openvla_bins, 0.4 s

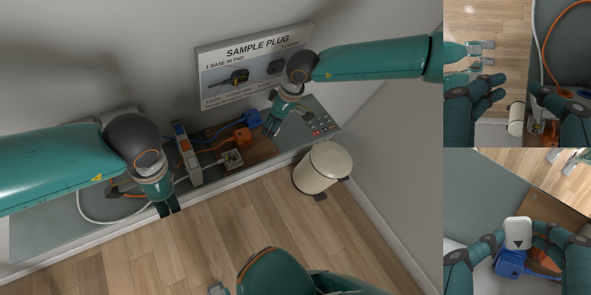R 163 -67 682, -7 48 88, -57 70 -43, 34, tips 0 -25 145, 12 27 146, -12 26 146. L -124 105 482, -4 49 87, -40 -81 43, 30, tips 0 24 146, 12 -23 146, -12 -23 146. Base. Camera 633, 5 -48 -88

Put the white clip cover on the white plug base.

101 142 111 131 100 78 39 128 128 128 128 128 128 128 128 128 128 128 128 128 128 128 61 128 128 128 128 128 128 128 128 128 128 128 128
